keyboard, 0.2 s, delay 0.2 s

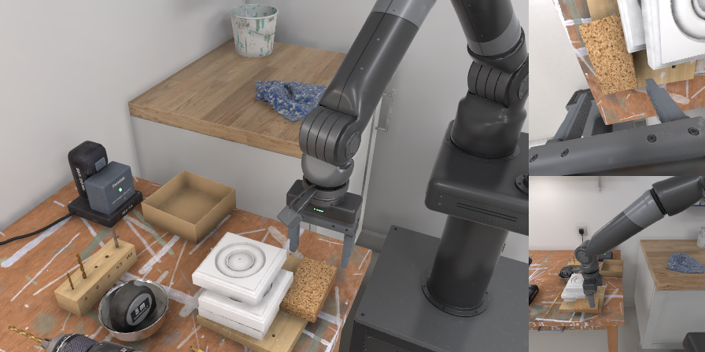R 93 560 581, 0 100 0, -91 0 42, 80. Camera 647, 0 57 82, 100 0 0

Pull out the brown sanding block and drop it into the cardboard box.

> f17
